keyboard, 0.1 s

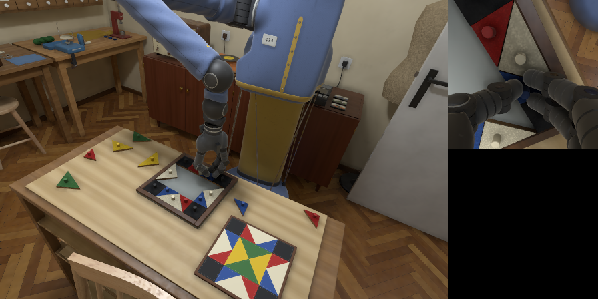R 5 616 676, 0 100 0, 89 0 45, 1, tips 0 -12 177, 15 9 177, -15 15 178. Base. Camera 663, 6 60 80, 100 -9 0

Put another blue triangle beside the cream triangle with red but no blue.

> z4 thumb 0 -2 0 index 0 3 0 middle 0 1 0
